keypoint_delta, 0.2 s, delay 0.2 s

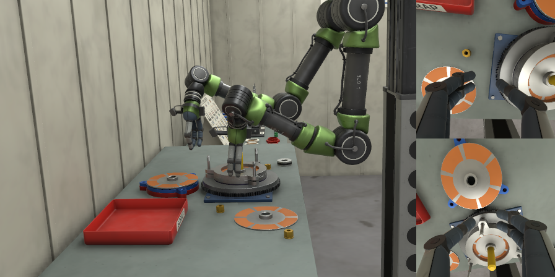R -72 361 1659, -1 100 -1, 30 1 95, 36, tips 0 -27 145, 12 27 146, -12 26 146. L 61 400 1439, -10 99 6, 14 -4 99, 36, tips 0 27 145, 12 -26 146, -12 -26 147. Base. Camera 519, -1 20 98, 100 6 0

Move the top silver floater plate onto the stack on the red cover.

R550501512502499500497501492t500499500i500499500m500500500 L500500500500500504499500495t500500500i500500500m500499500 B500500500
